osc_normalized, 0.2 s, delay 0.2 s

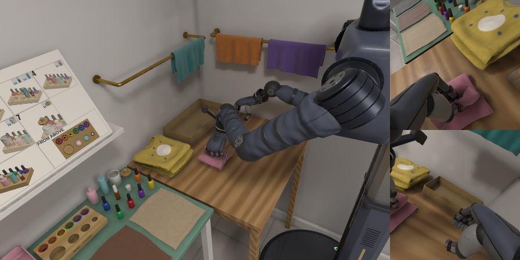R 486 -242 117, 18 16 -97, 98 -10 17, 32, tips 15 23 124, 21 70 125, 4 71 125, -13 71 121, -27 73 109. L 533 -50 45, 13 -39 -91, -16 -92 37, 0, tips 17 -34 125, 21 -50 126, 4 -49 125, -13 -47 122, -28 -49 109. Base. Camera 95 819 858, 43 -70 -58, -88 -47 -8

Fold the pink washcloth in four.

[0.000, 0.000, 0.000, 0.000, 0.000, 0.000, 0.33, 0.000, 0.000, 0.000, 0.000, 0.000, 0.000, 0.000, 0.000, 0.000, 0.000, 0.000, 0.000, 0.000, 0.000, 0.000, 0.004, 0.033, 0.010, 0.000, 0.000, 0.000, 1.00, 0.000, 0.000, 0.000, 0.000, 0.000, 0.000, 0.000, 0.000, 0.000, 0.000, 0.000, 0.000, 0.000, 0.000, 0.000, 0.000, 0.000, 0.000]
